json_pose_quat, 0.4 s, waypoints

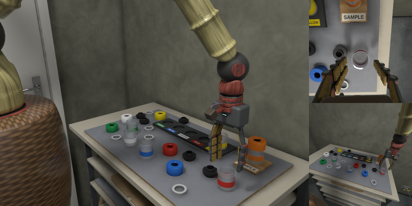R 560 -359 957, 1 0 -100, 0 -100 0, 72. Base. Camera -14 -751 1360, 58 75 -31, 78 -62 -3
{"arm": {"position": [0.560, -0.359, 0.957], "rotation": [0.002, 1.000, -0.001, 0.003], "gripper": 0.072}, "base": [0.000, 0.000, 0.000]}

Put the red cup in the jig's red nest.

{"arm": {"position": [0.561, -0.359, 0.921], "rotation": [0.001, 1.000, -0.001, 0.002], "gripper": 0.052}}
